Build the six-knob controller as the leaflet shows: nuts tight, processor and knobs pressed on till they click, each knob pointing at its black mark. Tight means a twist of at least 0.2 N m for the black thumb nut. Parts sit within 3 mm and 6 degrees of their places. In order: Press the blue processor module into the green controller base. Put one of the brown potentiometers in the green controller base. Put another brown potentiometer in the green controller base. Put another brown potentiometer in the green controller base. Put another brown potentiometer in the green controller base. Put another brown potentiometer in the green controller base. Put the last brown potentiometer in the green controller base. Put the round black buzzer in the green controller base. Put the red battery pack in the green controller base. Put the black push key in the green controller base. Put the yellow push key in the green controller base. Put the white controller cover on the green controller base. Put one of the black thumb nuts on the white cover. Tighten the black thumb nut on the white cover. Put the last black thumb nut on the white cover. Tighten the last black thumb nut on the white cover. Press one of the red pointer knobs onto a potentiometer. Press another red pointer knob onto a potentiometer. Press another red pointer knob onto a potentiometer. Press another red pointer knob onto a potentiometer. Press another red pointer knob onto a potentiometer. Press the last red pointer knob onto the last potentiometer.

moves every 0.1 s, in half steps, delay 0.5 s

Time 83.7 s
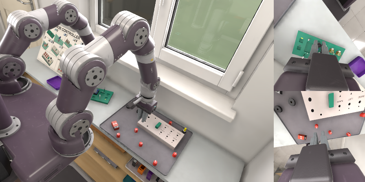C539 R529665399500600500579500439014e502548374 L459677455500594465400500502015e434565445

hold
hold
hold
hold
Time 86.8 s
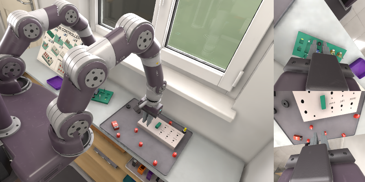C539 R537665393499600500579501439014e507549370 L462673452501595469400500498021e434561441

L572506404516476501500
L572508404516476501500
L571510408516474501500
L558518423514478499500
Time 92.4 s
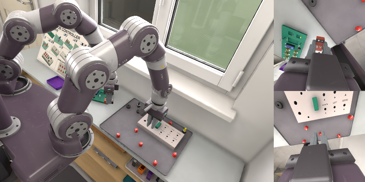C539 R540665390499600500579500439014e508549369 L483668436501600500519500402025e445555419

L466512566500420500500
L471528560502424500500
L480548537502448500500
L491560514502476500500
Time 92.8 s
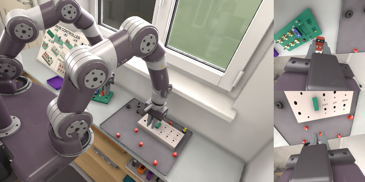C539 R540665391500600500579500439014e508549369 L476668451501600500572499431025e441555428

L498550502
L498534498
L498518498
hold
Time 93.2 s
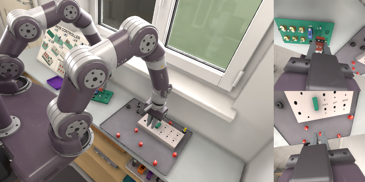C539 R540665391500600500579500439014e508549369 L470674463501600500597500476025e439560437

L498500500500500498500
hold
hold
hold
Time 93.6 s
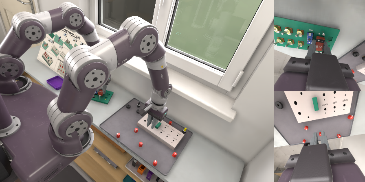C539 R540665391500600500579500439014e508549369 L470682464500600501598500479025e442566439

L498504498
L498510498
L498512498
L498510500
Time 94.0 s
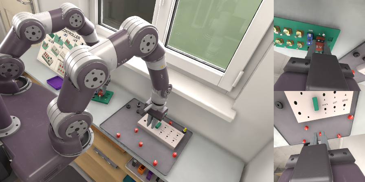C539 R540665391500600500579500439014e508549369 L470683464501600501598499479025e442566439

L498508500
L498506500
L498504498
hold
hold
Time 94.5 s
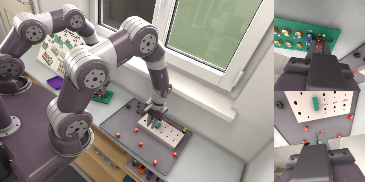C539 R540665391500600500579500439014e508549369 L470685463501600501598499479025e443568440

L500502500500500500515
L500502500500500500503
hold
L500498498
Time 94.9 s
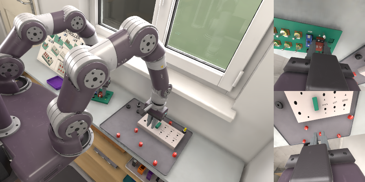C539 R540665391500600500579500439014e508549369 L470686464501600501598499479025e443569440

L502488498
L500476498
L498460500
L502448498500502500500
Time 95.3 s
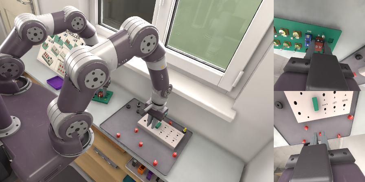C539 R540665391500600500579500439014e508549369 L469686464501600501598500479029e443569440

L535434490506510496500
L571430478513520491500
L602454466517526489500
L622484461519528489500
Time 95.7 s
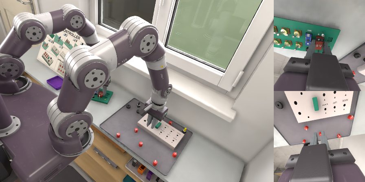C539 R540665391500600500579500439014e508549369 L470683463501600501598499479028e442568439

L631502459519528491500
L629506459519528491500
L627506459521528489500
L620508463521526489500
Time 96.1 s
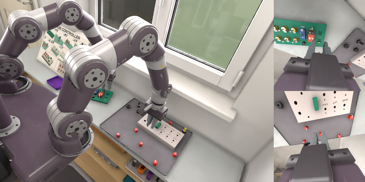C539 R540665390500600500579500439014e508549369 L483670459507599509594497467028e444559430

L592522475516520493500
L561532489510512495500
L530522500504506496500
hold
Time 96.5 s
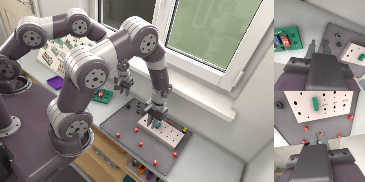C539 R540665391500600500579500439014e508549369 L512670451515597521585498447028e456568420

hold
hold
L500516504500500498496
L503532510
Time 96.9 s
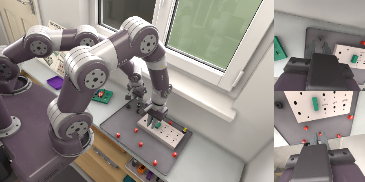C539 R540665391500600500579500439014e508549369 L527675448520594527579501439028e462579416

L505540512
L507534510
L504520506
L498506502
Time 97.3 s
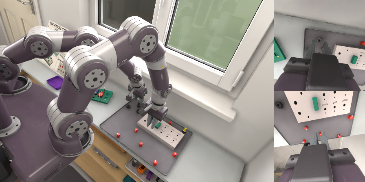C539 R540665390500600500579500439014e508549369 L527677448521594527579500439025e463580417

hold
hold
L498498500502500500476
hold
